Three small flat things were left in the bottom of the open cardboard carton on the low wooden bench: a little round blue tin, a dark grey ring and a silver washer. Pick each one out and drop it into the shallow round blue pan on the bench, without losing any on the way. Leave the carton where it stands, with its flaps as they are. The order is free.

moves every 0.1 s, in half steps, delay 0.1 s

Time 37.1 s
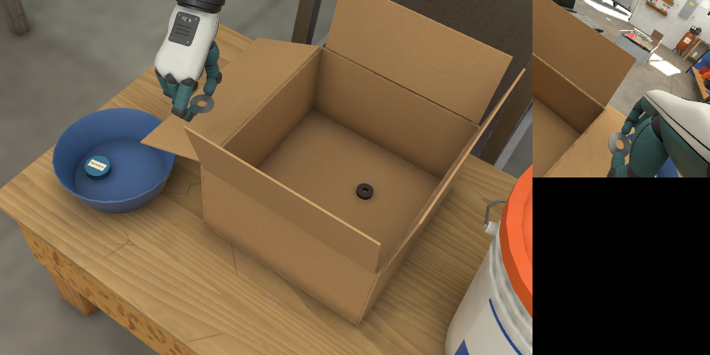C553 R482663402510599494455499411019t517521607i518565608m506545564r490542558e487519440

R402542514498498497500
R410552508498498497500
R422562504498500497500
R444576498498500497500e472596540
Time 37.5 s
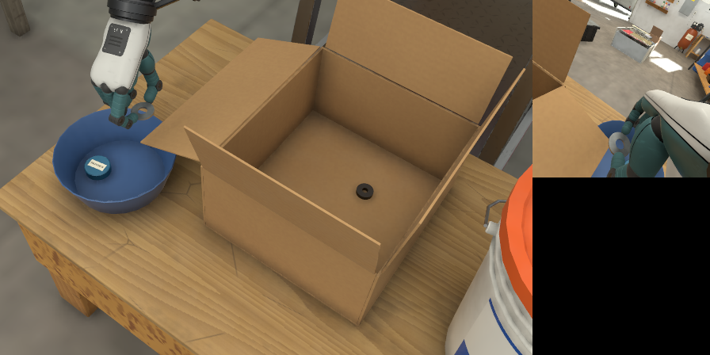C553 R461674404514599493456500410019t517521607i518565608m506545564r490542558e475533454

R469586490
R492586489499500498500
R506582491
R514566492
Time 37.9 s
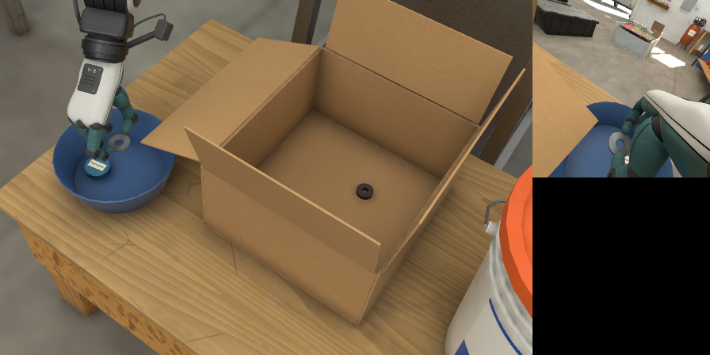C553 R455693403516598493457501410019t517521607i518565608m506545564r490542558e474554458

R515552494
R512536496
R509524499
R507512500
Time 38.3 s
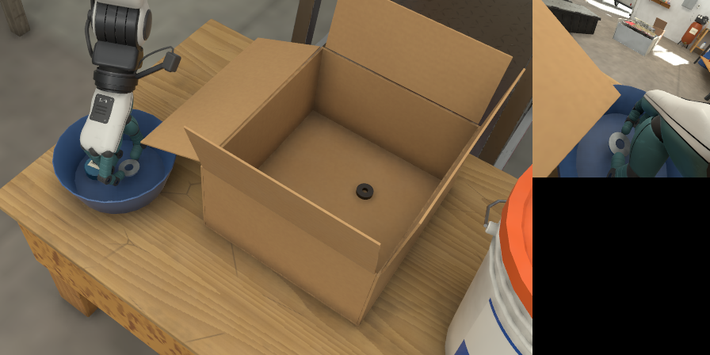C553 R458704402516598493457500410019t517521607i518565608m506545564r490542558e477564457

hold
hold
hold
Ri500497499
Rt500501500i500499500
